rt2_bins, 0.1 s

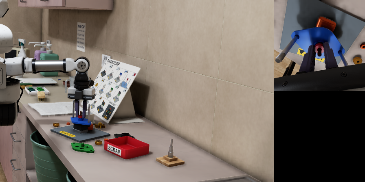R 634 214 1001, 1 0 -100, 77 -64 1, 19. Base. Camera -60 -1390 1434, 51 84 -18, 86 -51 6

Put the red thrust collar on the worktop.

0 128 128 133 128 128 128 255 128 128 128
